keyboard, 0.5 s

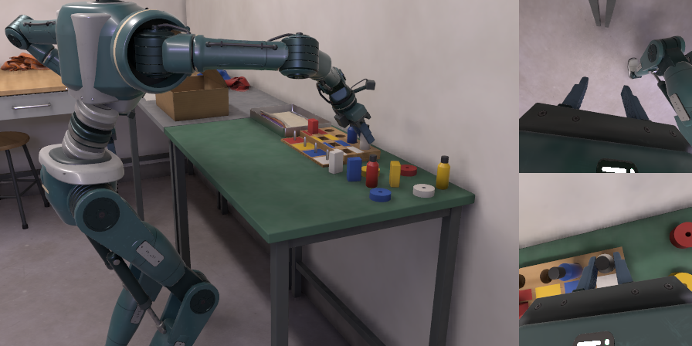R 300 465 1580, 52 82 22, 38 1 -92, 29. L -498 603 1838, 9 100 2, 26 0 -97, 60. Base. Camera 1305, 0 34 94, 100 1 0

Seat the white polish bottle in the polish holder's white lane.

R> f7 x3
